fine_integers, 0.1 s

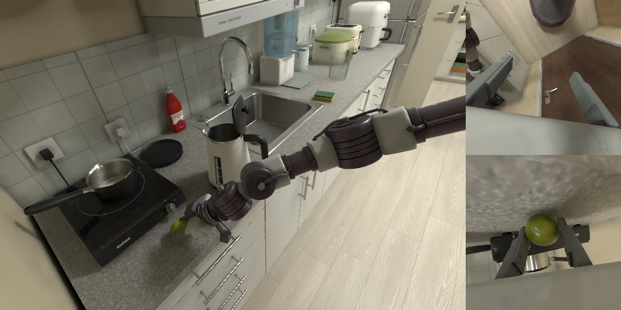R 804 -356 928, 73 -20 -65, 26 97 -1, 47. L 308 -37 1400, 0 0 -100, 0 100 0, 104. Camera 625 64 1495, 0 -79 -61, -99 7 -9
80448,-35594,92826,2950,22611,-1463,4743,30758,-3737,140034,-3,-31393,-34,10400

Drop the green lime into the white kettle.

80211,-35994,94764,3012,22714,-1476,4452,30757,-3730,140037,0,-31401,-22,10400
